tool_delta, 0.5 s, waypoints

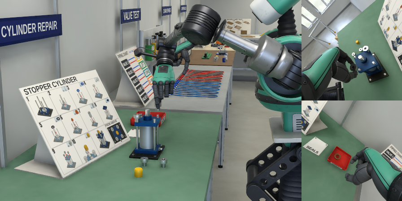R 116 295 1871, 0 100 0, -98 0 21, 22, tips 15 22 124, 15 73 126, 7 44 74, -10 40 66, -21 39 59. L 28 352 1520, -1 100 -1, 13 1 99, 10, tips 15 -29 124, 16 -63 125, 7 -45 63, -10 -42 56, -22 -42 51. Base. Camera 525, 0 22 98, 100 0 0

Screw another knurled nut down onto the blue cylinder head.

R502500499t500499500i500499500m500500500r500500499l500501499 L500500509499500500490t501489497i501511497m500500501r500500500l500500500 B500500500
